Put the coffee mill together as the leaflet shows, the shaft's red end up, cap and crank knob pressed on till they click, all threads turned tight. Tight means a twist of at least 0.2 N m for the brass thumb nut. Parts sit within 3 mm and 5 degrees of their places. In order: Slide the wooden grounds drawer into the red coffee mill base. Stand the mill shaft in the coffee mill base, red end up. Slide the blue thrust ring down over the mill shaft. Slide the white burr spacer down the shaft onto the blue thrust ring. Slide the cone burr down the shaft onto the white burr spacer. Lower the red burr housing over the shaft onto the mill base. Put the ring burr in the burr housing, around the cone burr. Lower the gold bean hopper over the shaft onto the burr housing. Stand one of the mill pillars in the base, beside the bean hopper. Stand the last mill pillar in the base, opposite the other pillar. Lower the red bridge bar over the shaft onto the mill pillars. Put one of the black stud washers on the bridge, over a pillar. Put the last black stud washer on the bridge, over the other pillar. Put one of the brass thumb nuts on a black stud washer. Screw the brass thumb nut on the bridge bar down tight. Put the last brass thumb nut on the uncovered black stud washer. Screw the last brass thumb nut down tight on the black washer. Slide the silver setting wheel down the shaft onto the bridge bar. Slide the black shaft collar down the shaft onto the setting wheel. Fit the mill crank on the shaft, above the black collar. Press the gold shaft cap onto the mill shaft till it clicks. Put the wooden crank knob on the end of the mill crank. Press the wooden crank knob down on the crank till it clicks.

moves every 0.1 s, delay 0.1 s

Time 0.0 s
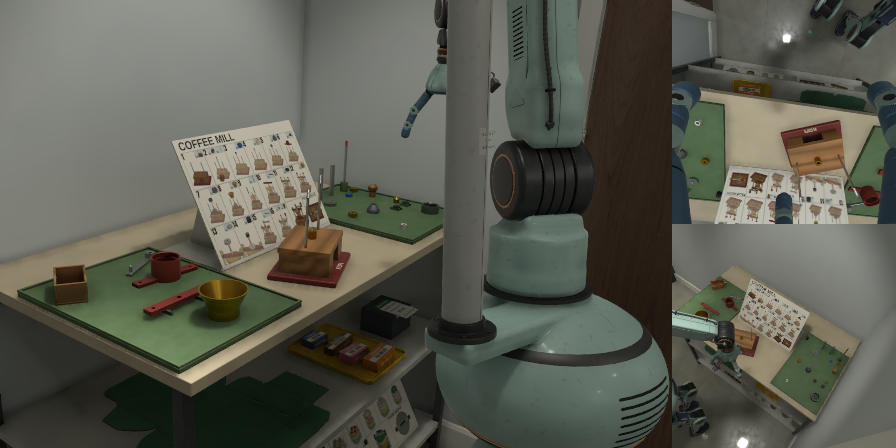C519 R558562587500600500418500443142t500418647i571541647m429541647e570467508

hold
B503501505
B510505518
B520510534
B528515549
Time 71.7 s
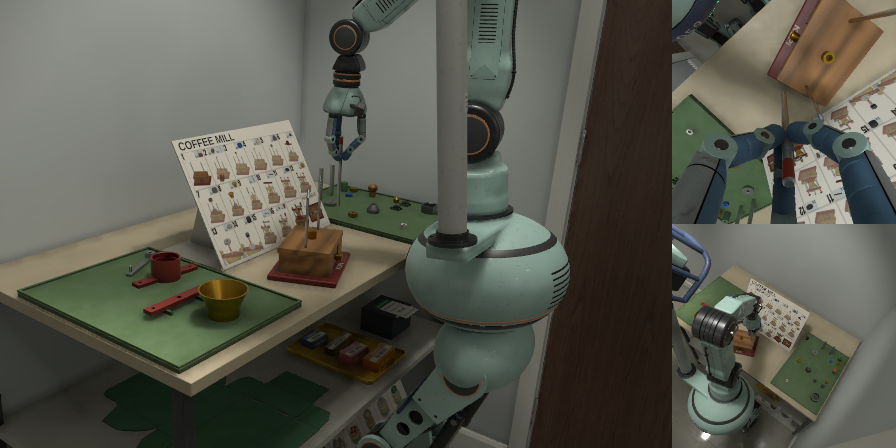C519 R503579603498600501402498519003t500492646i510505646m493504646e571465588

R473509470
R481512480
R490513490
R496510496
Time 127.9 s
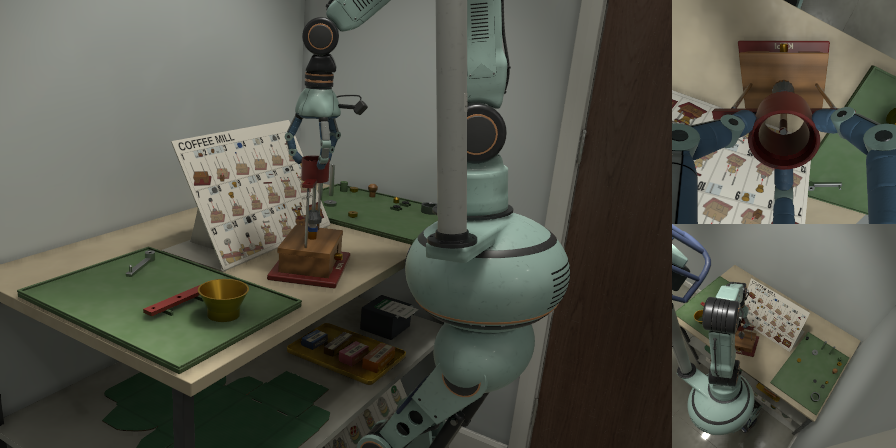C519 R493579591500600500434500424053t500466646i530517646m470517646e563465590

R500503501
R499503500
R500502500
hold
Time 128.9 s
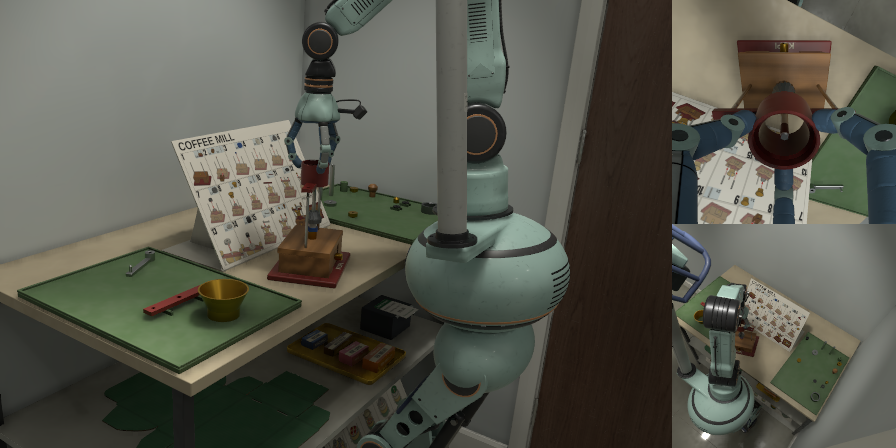C519 R493582592500600500434500424053t500466646i530517646m470517646e559466590

R500524500
R500525500
R500525500
R500526500
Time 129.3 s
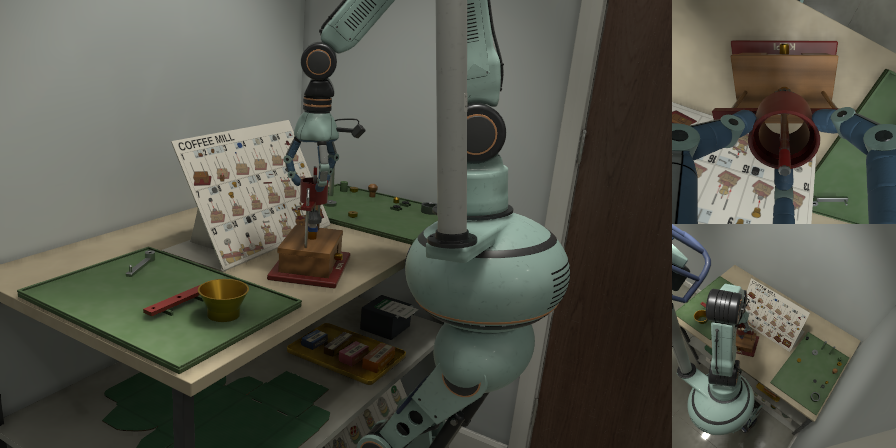C519 R492593592500600500434500424053t500466646i530517646m470517646e550468591

R500524500
R501518500
R501512500
R500505500
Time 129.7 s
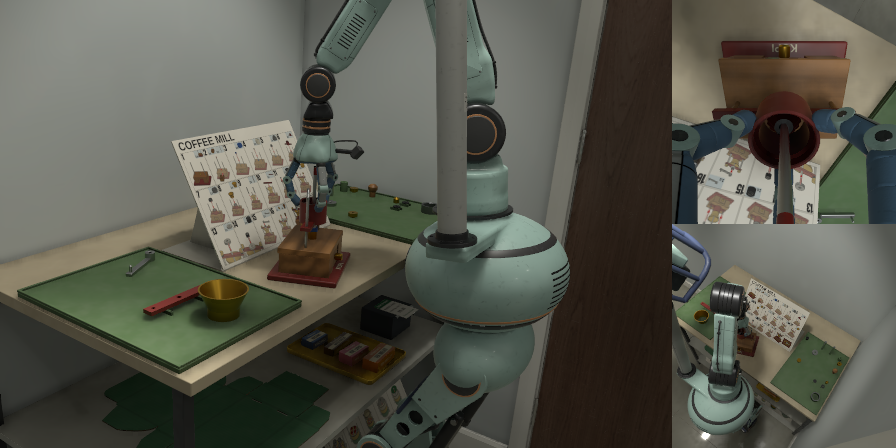C519 R492603592500600500434500425053t500466646i530517646m470517646e542470592

R500501500
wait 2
Rt500511497i486491495m514491495
Rt500504499i495497499m505497499
Rt500499500i501501500m499501500
Rt500497500i503502500m497502500
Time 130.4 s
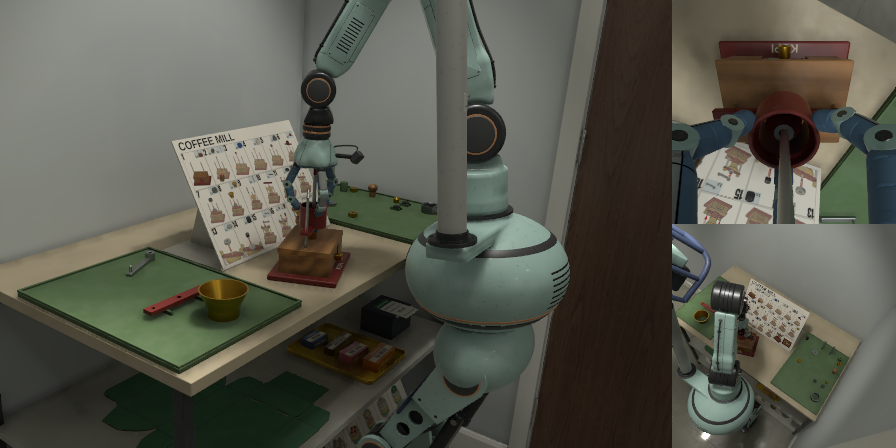C519 R492604592500600500434500425055t500465646i531517647m469517647e541470592

R500500500t500495500i504502500m496502500
Rt500494500i505503500m494503500
R500500500t500495500i504503500
hold
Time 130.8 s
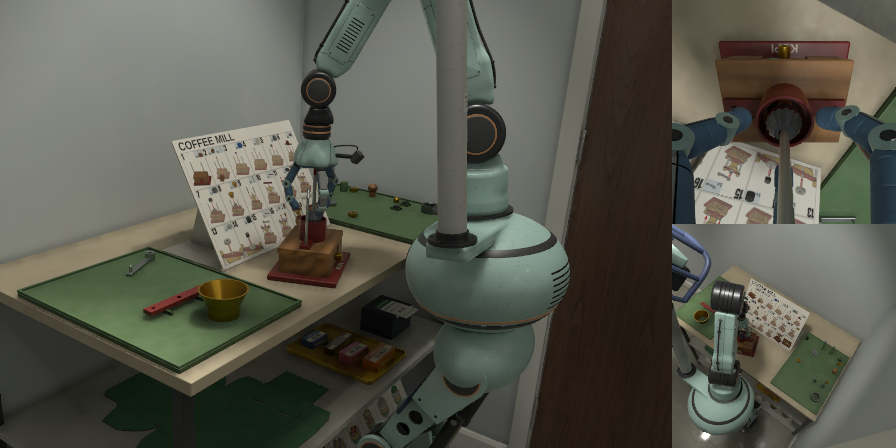C519 R492604592500600500434500425066t500459646i535520646m465520646e541470592

R500498500m499501500
R500491500
R500481500
R500467500
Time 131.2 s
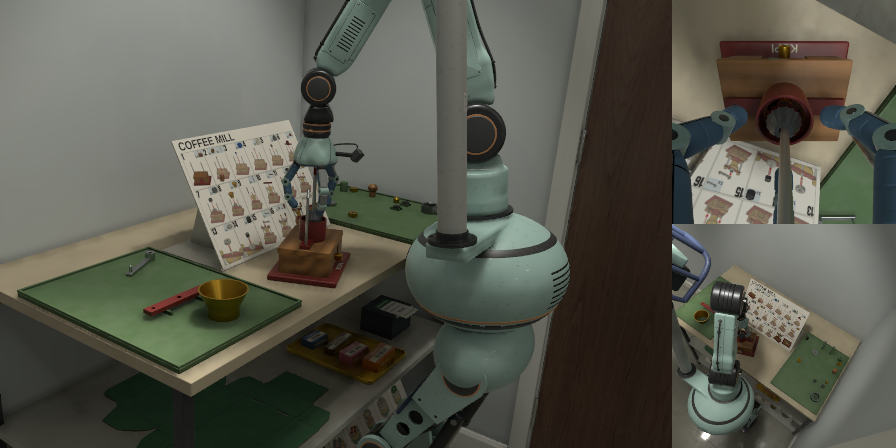C519 R492601592500600500434500425069t500457646i537521646m463521646e545469591

R500457500
R500457500
R500462500
R500472500
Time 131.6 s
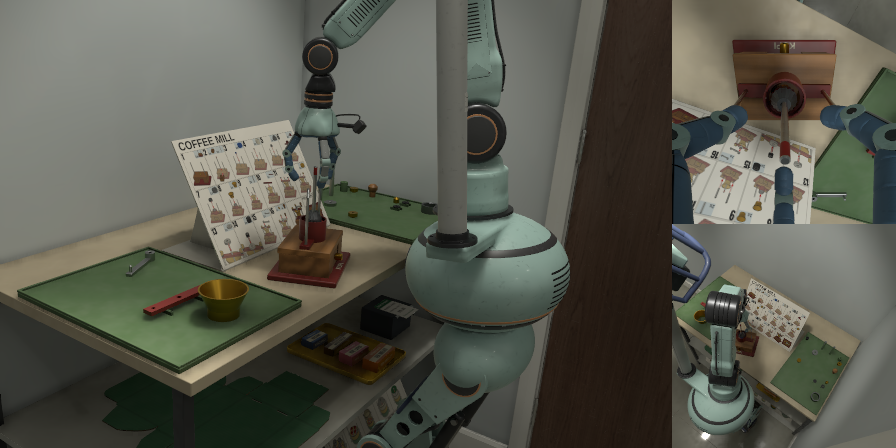C519 R493584592499600500434499425069t500457646i537521646m463521646e561466590

R500482500
R499491500
hold
hold
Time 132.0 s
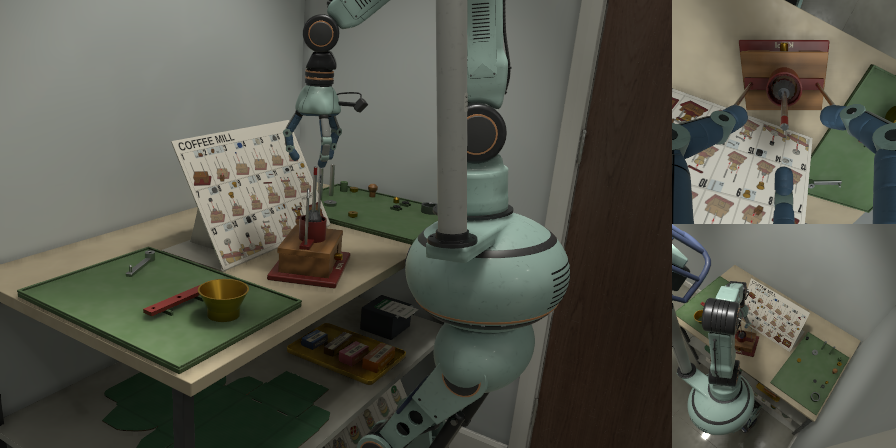C519 R493577591500600500434499424069t500457646i537521646m463521646e564465590

hold
R504497505i499499500m501500500
R509495512500501500500t500504499i494497499m506497499
R516498522500502500500t500500501i499500500m501500500
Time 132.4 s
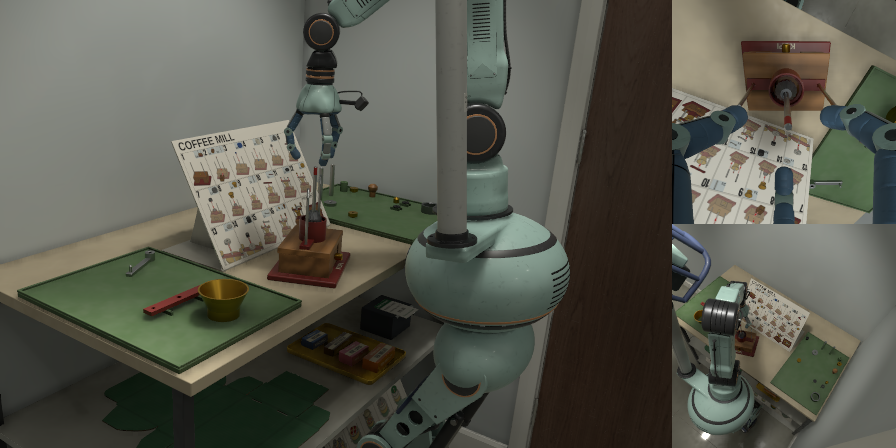C519 R494576594500600499434499425067t500458646i535520646m465521646e566465590

R522503530500503500500t500505500i494496499m506496499
R526507536500506500500t500500501i502501501m498501501
R528509539500509499500
R530511540501511499500
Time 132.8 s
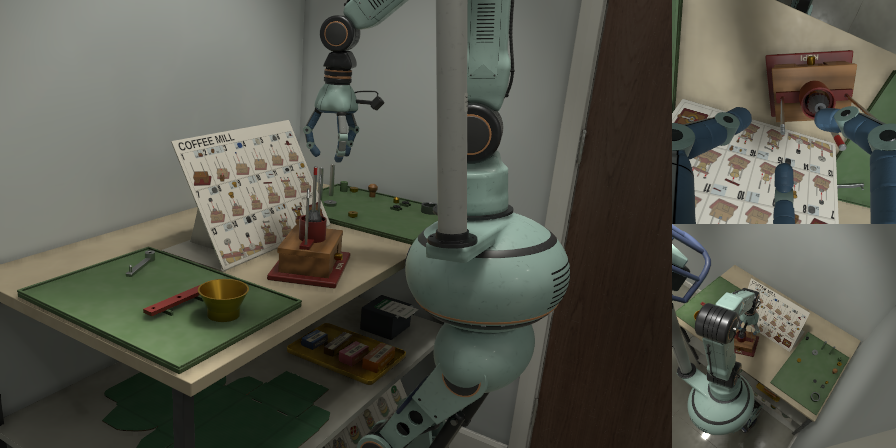C519 R505578609500600498428499431064t500460647i534520647m466520647e571465587

R530512541501512500500t500499500
R530513541501511500500
R530514541501511499500
R529513540501512499500
